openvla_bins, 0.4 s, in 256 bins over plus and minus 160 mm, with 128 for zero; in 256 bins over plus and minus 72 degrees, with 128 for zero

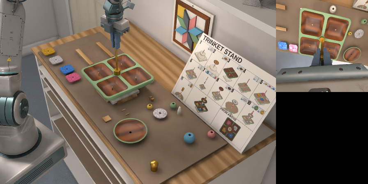R -90 -190 1368, 0 76 65, 77 41 -48, 8. Base. Camera 995, 0 -76 -65

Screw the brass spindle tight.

128 128 128 128 128 128 50 128 128 128
